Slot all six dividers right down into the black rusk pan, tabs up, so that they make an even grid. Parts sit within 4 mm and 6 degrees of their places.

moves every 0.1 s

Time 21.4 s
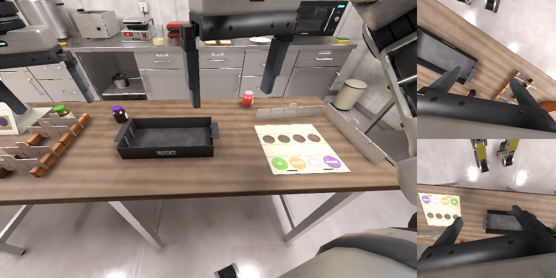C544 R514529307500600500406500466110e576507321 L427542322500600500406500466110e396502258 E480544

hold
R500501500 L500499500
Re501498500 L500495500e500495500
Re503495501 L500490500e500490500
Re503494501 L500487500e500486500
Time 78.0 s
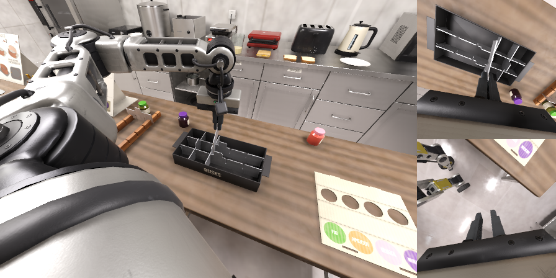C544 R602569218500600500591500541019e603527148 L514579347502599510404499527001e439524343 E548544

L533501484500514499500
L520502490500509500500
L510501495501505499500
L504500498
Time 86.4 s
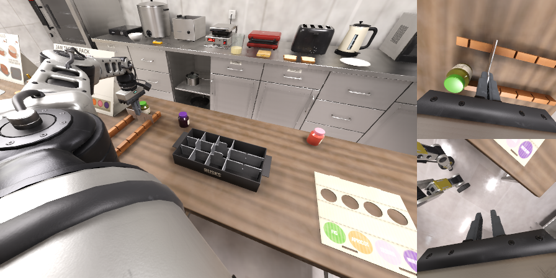C544 R602570219500600500591500541019e603527148 L422606407500600500462500407001e429532337 E548544

L500478500
L500463500
L503452498
L512451492500504500500
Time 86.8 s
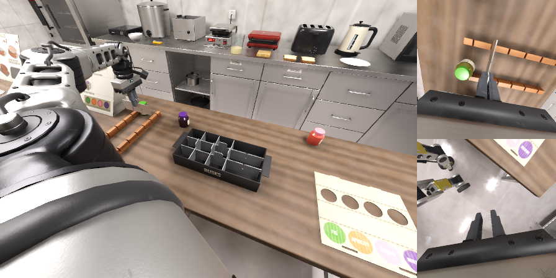C544 R602570218500600500591500541019e603527148 L422594407500600500462500407001e424530334 E548544

L523457486500509500500
L536473478500515501500
L547489471500519502500e485507486
L552497468500521502500e489507488
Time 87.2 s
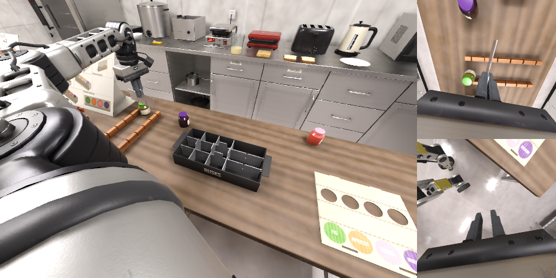C544 R602569219500600500591500541019e603527148 L437578398499600501444500417001e417530328 E548544

L554498467500522501500e494504493
L555498466500522500500e499501497
L555499466500522500500e502499502
L556500466500522500500e506497506
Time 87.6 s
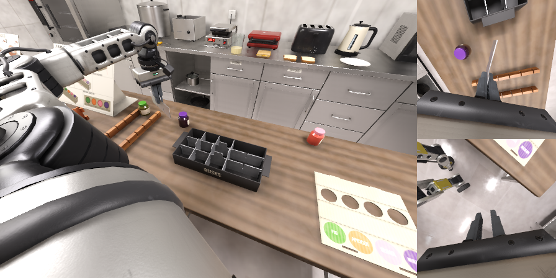C544 R602570219500600500591500541019e603527148 L460577384498600504421501439001e416532327 E548544

L556501465500522501500e511496511
L556501466500522501500
L555501466500522500500
L555501466500522500500
